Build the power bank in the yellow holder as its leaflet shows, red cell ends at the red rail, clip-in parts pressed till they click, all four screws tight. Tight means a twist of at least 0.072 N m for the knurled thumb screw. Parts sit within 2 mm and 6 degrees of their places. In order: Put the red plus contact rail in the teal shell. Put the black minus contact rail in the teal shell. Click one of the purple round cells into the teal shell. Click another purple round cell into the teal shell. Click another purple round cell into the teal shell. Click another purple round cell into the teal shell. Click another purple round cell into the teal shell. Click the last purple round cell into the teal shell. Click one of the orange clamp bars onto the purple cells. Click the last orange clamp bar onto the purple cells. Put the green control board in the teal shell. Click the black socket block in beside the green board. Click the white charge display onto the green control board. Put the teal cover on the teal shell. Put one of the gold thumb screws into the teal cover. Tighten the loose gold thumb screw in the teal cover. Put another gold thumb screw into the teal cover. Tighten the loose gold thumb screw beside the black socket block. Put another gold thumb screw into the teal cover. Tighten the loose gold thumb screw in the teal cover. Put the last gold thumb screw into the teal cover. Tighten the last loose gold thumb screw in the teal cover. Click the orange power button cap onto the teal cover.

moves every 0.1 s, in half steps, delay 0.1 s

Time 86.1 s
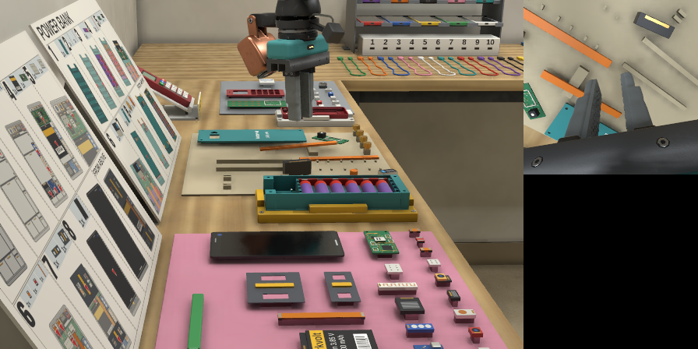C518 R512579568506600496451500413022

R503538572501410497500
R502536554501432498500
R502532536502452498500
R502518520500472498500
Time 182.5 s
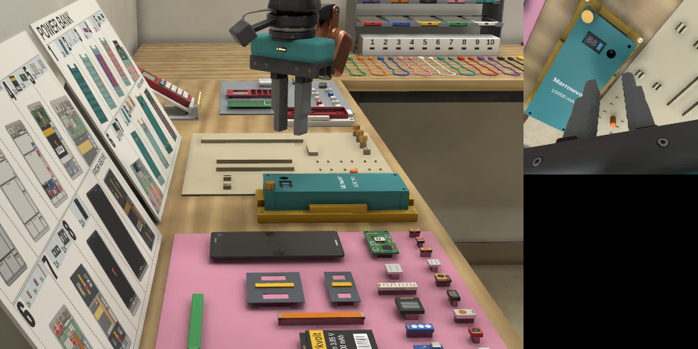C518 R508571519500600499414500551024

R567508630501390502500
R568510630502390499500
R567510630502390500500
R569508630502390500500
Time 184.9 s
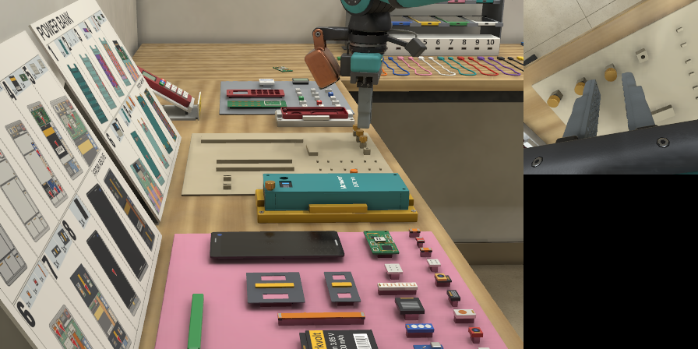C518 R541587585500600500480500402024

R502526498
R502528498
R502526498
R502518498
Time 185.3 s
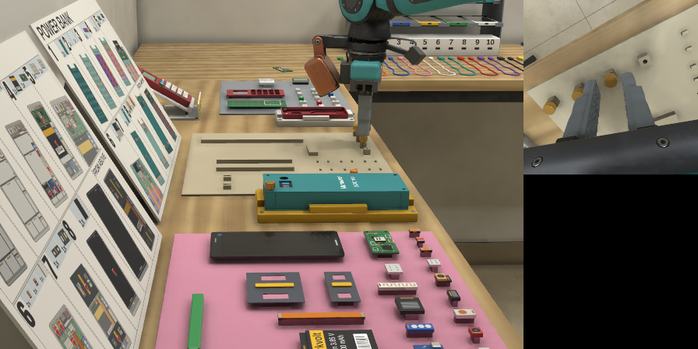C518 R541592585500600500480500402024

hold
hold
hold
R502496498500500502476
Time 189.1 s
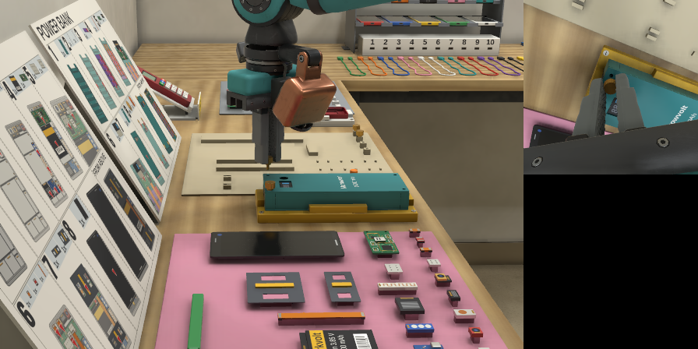C518 R498583516500600500579500561012

R501498498
hold
hold
hold
hold
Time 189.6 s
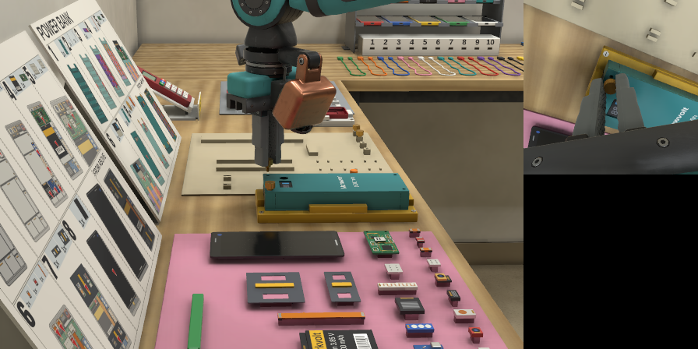C518 R498583516500600500579500561012

R501498498
R503502500
R503506500
R501510498
R501512498
R501512498
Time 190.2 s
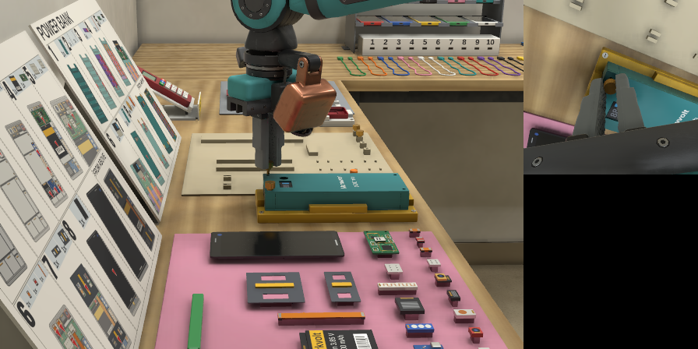C518 R498585516500600500579500561012

R502508497
R502504497
hold
hold
R501500498500546500500
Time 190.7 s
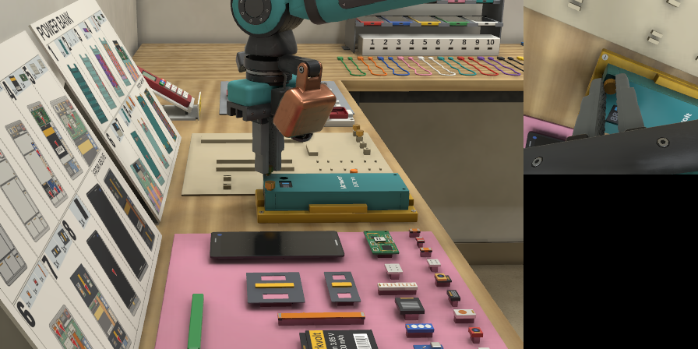C518 R498586516500600500579500561012

R501500498500592500500
R501500498500632500500
R501500498500648500500
R501500498500652500500
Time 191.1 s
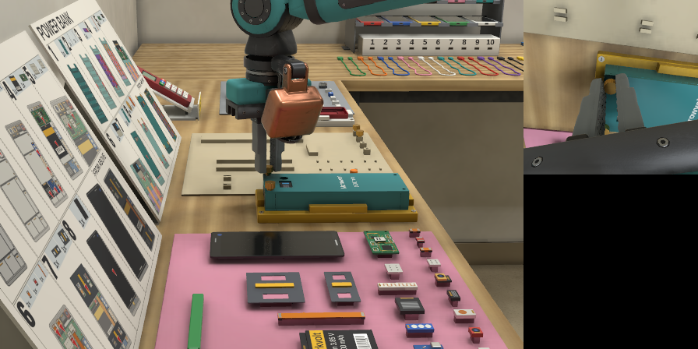C518 R498586516500600500598500522012

R500500498500654500500
R502500498500656500500
R501500498500656500500
R501500497500656500500
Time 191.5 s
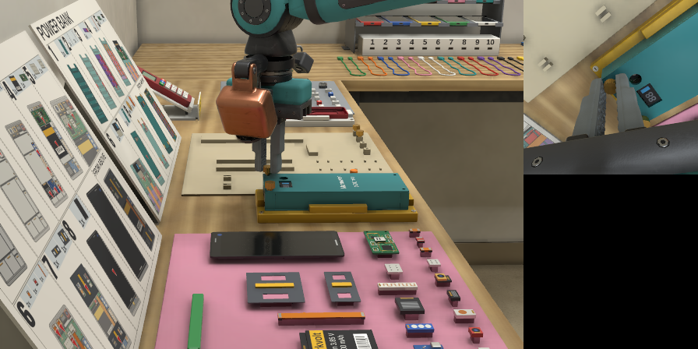C518 R498586516500600500583500445012

R500500497500656500500
R501500498500656500500
R501500498500656500500
R501500498500656500500
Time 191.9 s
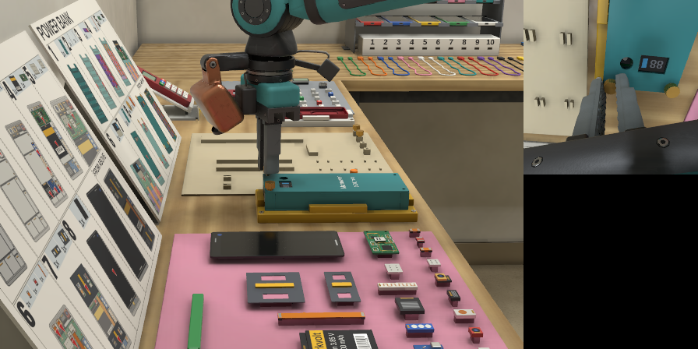C518 R498586516500600500517500401012

R500500498500656500500
R500500498500658500500
R501500497500658500500
R501500497500656500500
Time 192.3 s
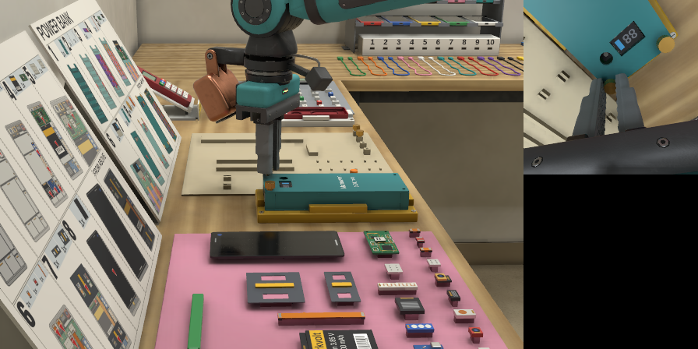C518 R498586516500600500439500420012

R501498499500656500500
R501498498500656500500
R501498498500656500500
R500498498500656500500
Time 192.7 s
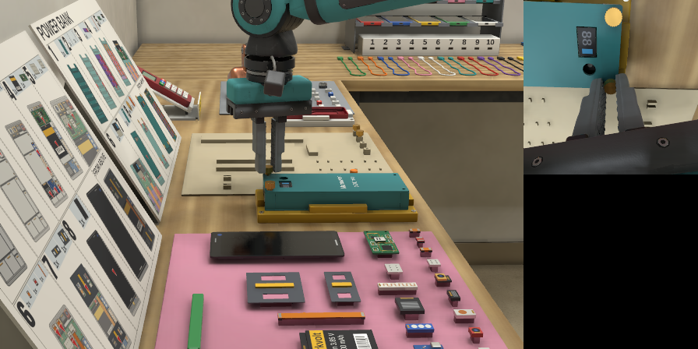C518 R498586516500600500400500490012

R502498498500654500500
R502498500500656500500
R502498499500654500500
R502498499500656500500
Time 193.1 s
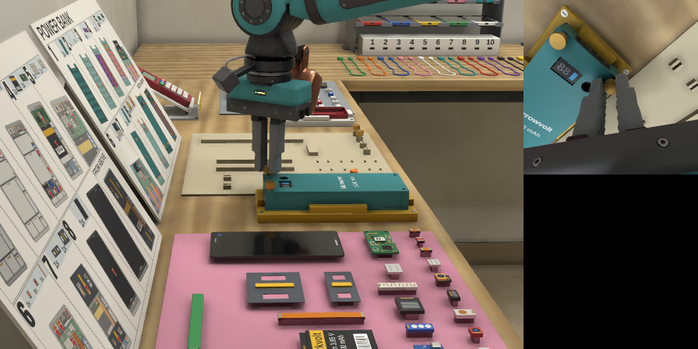C518 R498586516500600500432500573012

R501498499500654500500
R501498498500626500500
R501498498500582500500
hold
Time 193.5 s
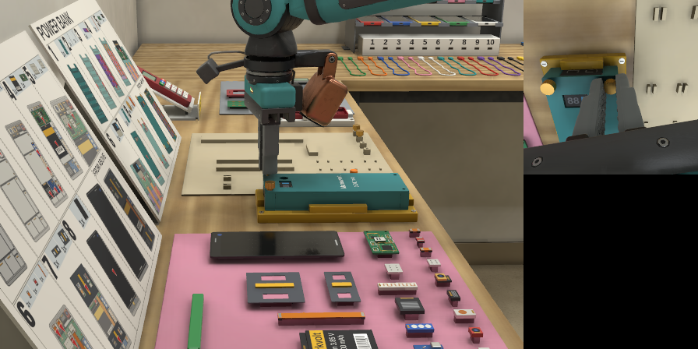C518 R498586516500600500491500600012

hold
R502498498
R502498498500502500500
hold
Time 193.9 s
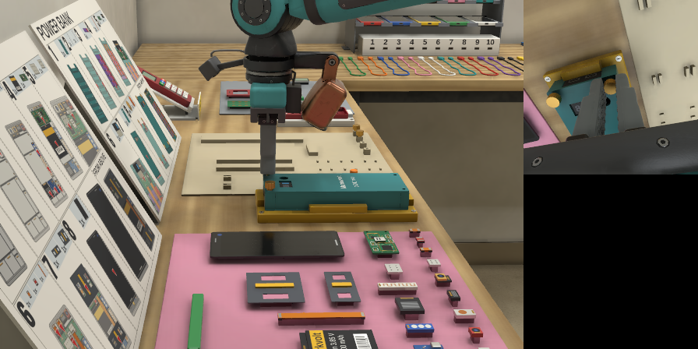C518 R498586516500600500502500600012

hold
R502498498500500500510
R502498498500500500509
hold
hold
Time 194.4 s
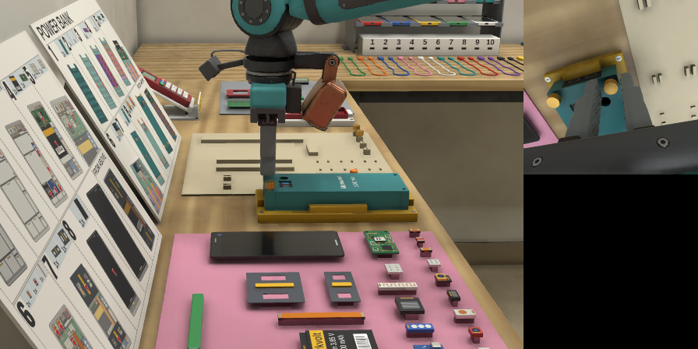C518 R498586516500600500502500600021

hold
R502498498500472500500
R502498498500428500500
R502498498500386500500
R500496498500360500500
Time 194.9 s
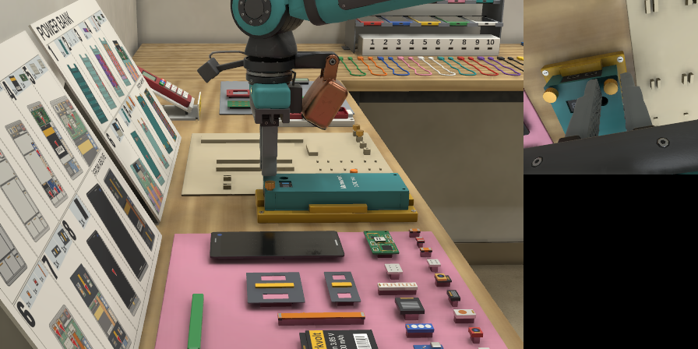C518 R498586516500600500476500597021

R500496498500350500500
R501496498500346500500
R502496497502346501500
R503496497501346501500
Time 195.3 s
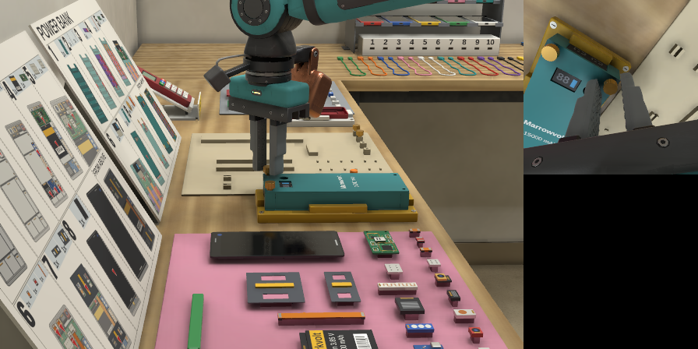C518 R498586516500600500414500550021

R501496497501346502500
R501496497500344500500
R500498498500344500500
R502498498500344500500
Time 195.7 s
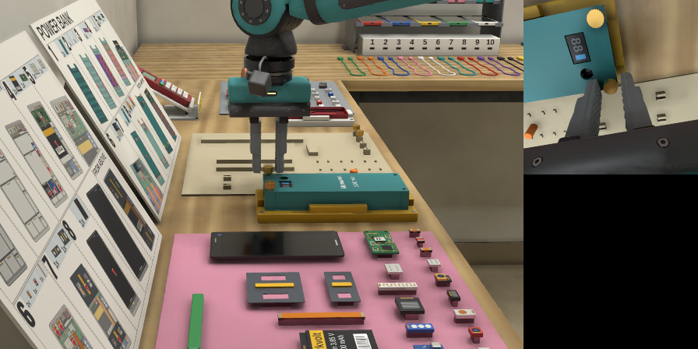C518 R498586516500600500404500471021

R502498499500346500500
R503496499500346500500
R501496498500346500500
R500496497498346501500
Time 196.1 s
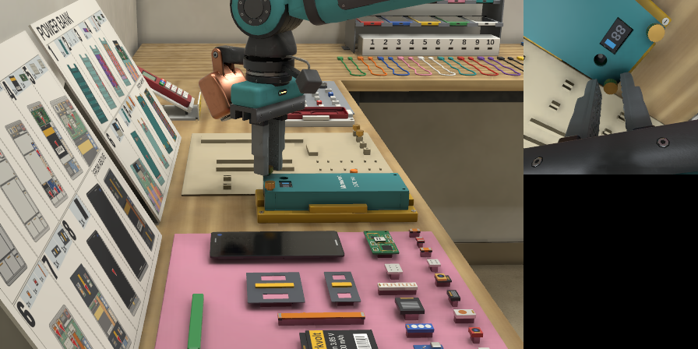C518 R498586516500600500465500406021

R501496497498346501500
R501496498501346502500
R502496498500344502500
R502498498500344500500
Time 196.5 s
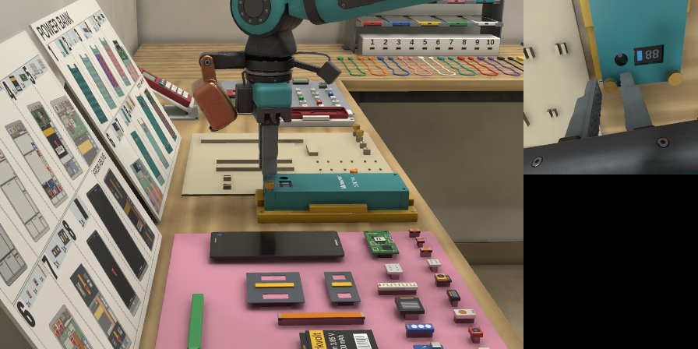C518 R498586516500600500534500406021

R501498498500344500500
R501498498500346500500
R501496499500346500500
R502496499500346500500
